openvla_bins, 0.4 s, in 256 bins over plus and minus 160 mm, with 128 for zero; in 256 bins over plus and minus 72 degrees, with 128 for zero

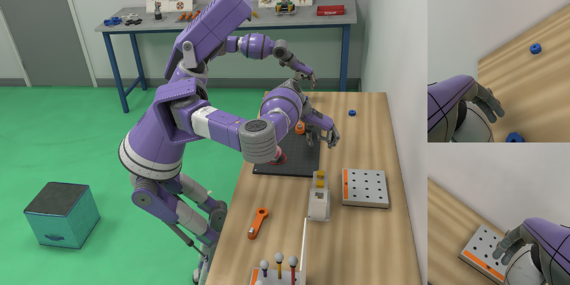R 357 1 1376, 11 83 55, 97 3 -25, 45, tips 15 17 125, 24 77 125, 6 77 126, -10 40 66. L 427 -258 1938, 12 83 55, -99 6 13, 44, tips 15 -17 125, 23 -77 125, 7 -76 125, -10 -40 66. Base. Camera 970, -12 -83 -55

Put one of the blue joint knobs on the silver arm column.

128 128 128 128 128 128 120 128 128 128 128 128 128 128 128 128 128 128 128 131 139 138 128 127 128 116 128 128 128 128 128 128 128 128 128 128 128 128 128 128 128
